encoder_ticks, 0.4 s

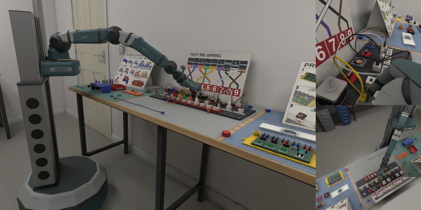R joints 30 76 47 10 50, 786 -375 40, 50 24 -83, 39 -92 -3, 1, tips 18 37 123, 16 60 126, 6 45 62. Torso joints 642. Base. Camera 167 -1319 297, 35 90 -27, 93 -36 3
2387,2914,2586,2161,2612,1,18,37,123,16,60,126,6,45,62,642,0,0,2048

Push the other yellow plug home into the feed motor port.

2386,2920,2577,2178,2613,0,20,70,107,24,23,106,6,45,62,641,0,0,2048
